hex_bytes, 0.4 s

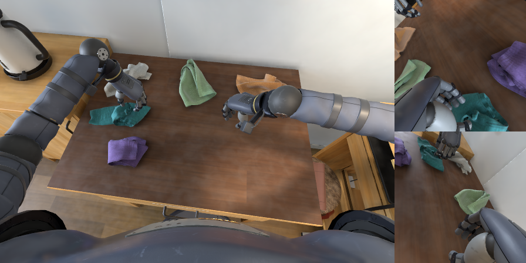R 121 554 335, 0 100 0, -67 0 75, 30, tips 15 25 125, 21 69 126, 4 69 126, -12 70 122, -27 72 109. L -249 581 416, -34 94 5, -93 -35 12, 32, tips 15 -23 125, 21 -70 125, 4 -71 125, -13 -71 122, -27 -73 110. Base. Head 0 62. Camera 1456, 0 88 47, 100 0 0

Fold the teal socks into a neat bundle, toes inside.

800800800800800800B0C8008008008008008008008008008008008008008008008569FC838969859709AB4800800800800800800800800800800800800800800800800800800800800
